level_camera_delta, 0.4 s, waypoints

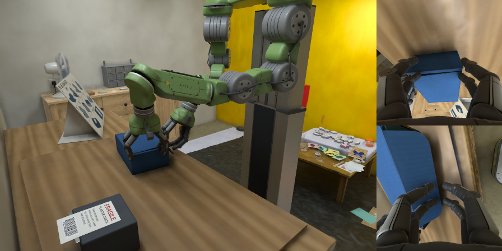R -78 387 867, -47 87 -16, 82 50 28, 15, tips 19 -17 148, 18 14 147, -18 15 147, -18 -12 146. L -145 348 721, -8 96 27, -95 1 -32, 83, tips 18 50 147, 18 -49 146, -18 -48 147, -18 50 146. Base. Camera 442, -1 34 94, 100 2 0

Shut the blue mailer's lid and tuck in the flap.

R510470500501500498505t499496502i500500500m500499500r500484505 L498514502498499501501t500500500i500500500m500494501r500496501 B500500500
